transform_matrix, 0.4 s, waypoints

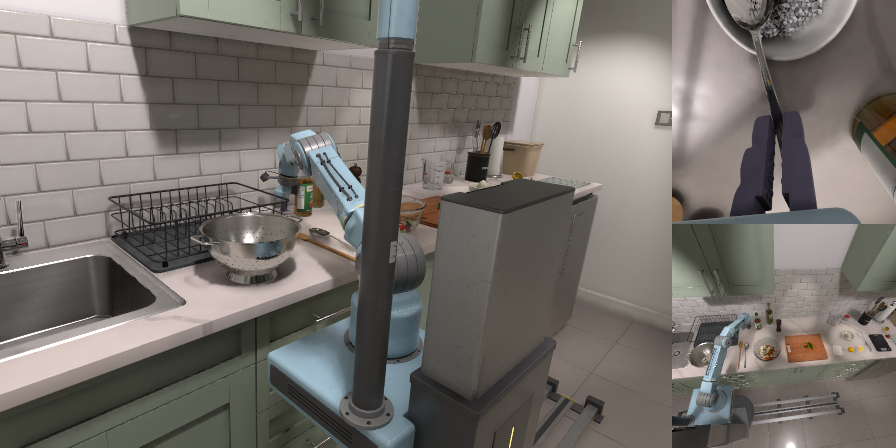R 739 -255 959, 18 0 -98, 57 -82 11, 7. Base. Camera -441 653 1351, 68 -67 -29, -69 -72 5
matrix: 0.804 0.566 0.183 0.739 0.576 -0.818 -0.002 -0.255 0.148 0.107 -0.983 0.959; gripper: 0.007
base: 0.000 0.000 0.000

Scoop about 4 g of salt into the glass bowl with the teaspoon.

matrix: 0.814 0.515 0.269 0.735 0.479 -0.857 0.190 -0.256 0.328 -0.026 -0.944 0.952; gripper: 0.000
